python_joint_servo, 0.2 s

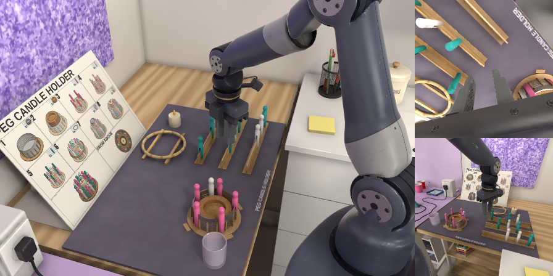R joints 3 32 92 0 55 90, 492 -25 922, 1 0 -100, -100 7 -1, 30. Torso joints 480. Base. Camera -78 623 1567, 56 -57 -60, -72 -70 -1
arm.servo_j([0.060, 0.564, 1.603, 0.004, 0.966, 1.576])
arm.gripper.move(0.030)
torso.move(0.480)
base.move(0.000, 0.000, 0.000)

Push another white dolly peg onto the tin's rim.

arm.servo_j([0.129, 0.618, 1.521, -0.003, 1.000, 1.346])
